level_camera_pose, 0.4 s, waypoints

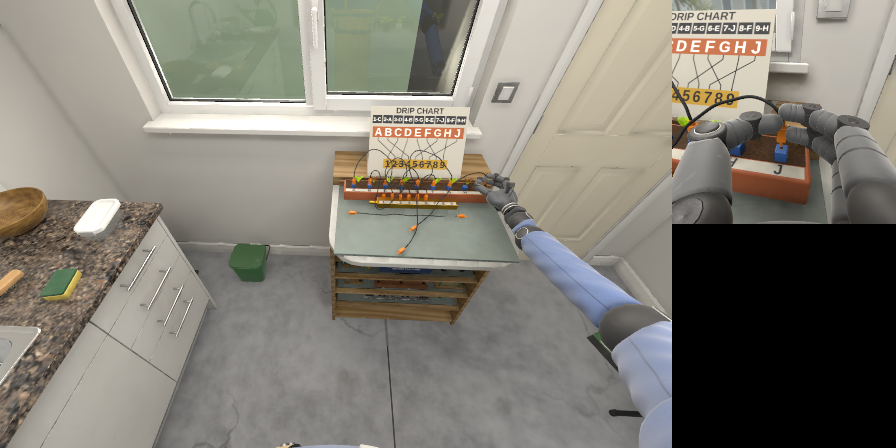R 619 746 960, -10 2 99, 99 3 10, 0, tips 0 -13 159, 15 3 159, -15 12 160. Base. Camera 1712, 0 73 68, 100 1 0
R655687490490502599599503510000t500500500i500500500m500500500 B500500500

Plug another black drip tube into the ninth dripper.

R655689491489501599599502511000t500516489i500488492m500486492
